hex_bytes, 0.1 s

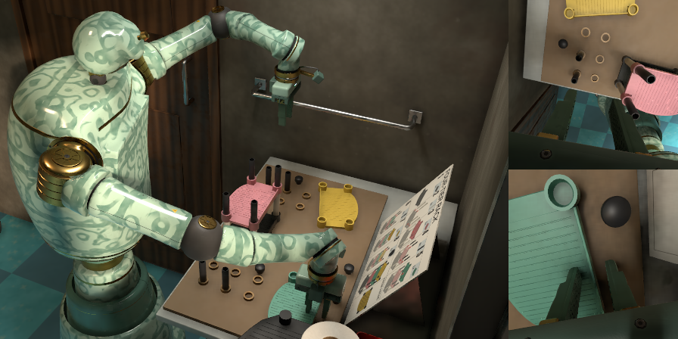R 170 1083 914, -1 100 0, 93 1 -36, 30. L 101 809 1374, 1 100 0, -38 0 -92, 40. Base. Camera 1114, 1 59 81, 100 -2 0

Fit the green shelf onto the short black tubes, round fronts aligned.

8008008007F7809800BA2800800800800800800A35800800800
